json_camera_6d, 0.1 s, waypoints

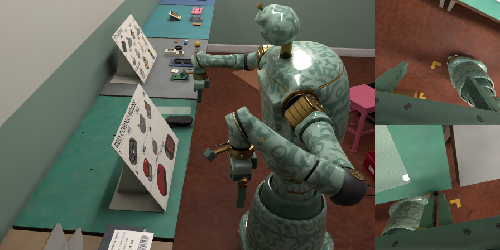R 60 -125 1853, 1 83 55, 9 -55 83, 6. L 138 176 1043, 1 85 53, -4 -53 84, 110. Base. Camera 903, -1 -85 -53
{"right": {"position": [0.060, -0.125, 1.853], "rotation": [-0.996, -0.046, 0.079, 0.091, -0.550, 0.830], "gripper": 0.006}, "left": {"position": [0.138, 0.176, 1.043], "rotation": [-0.999, 0.025, -0.030, -0.038, -0.534, 0.845], "gripper": 0.110}, "base": [0.000, 0.000, 0.000]}

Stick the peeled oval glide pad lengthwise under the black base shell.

{"right": {"position": [0.059, -0.138, 1.843], "rotation": [-0.996, -0.040, 0.077, 0.087, -0.557, 0.826], "gripper": 0.006}, "left": {"position": [0.137, 0.176, 1.043], "rotation": [-0.999, 0.028, -0.029, -0.039, -0.533, 0.845], "gripper": 0.110}, "base": [0.000, 0.000, 0.000]}
